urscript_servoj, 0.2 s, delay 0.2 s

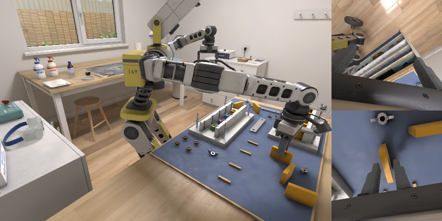R joints 97 47 -111 58 -77 80 49, 549 -401 52, 0 0 -100, -64 -76 0, 25. L joints 113 81 -89 119 105 -109 -44, 330 350 200, 0 0 -100, 100 9 0, 110. Torso joints 372. Base. Camera 207 -981 452, -11 90 -42, 99 13 1
servoj([1.7011, 0.8202, -1.9321, 1.0132, -1.3499, 1.3976, 0.8570]) # right
rq_move(196) # right
servoj([1.9756, 1.4083, -1.5606, 2.0769, 1.8374, -1.8960, -0.7661]) # left
rq_move(0) # left
set_torso([0.372])
set_base([0.000, 0.000, 0.0000])

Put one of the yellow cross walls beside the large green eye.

servoj([1.7135, 0.8119, -1.9825, 1.0106, -1.3178, 1.3690, 0.8510]) # right
servoj([1.9764, 1.4075, -1.5600, 2.0758, 1.8381, -1.8971, -0.7661]) # left
set_base([0.000, 0.000, 0.0001])
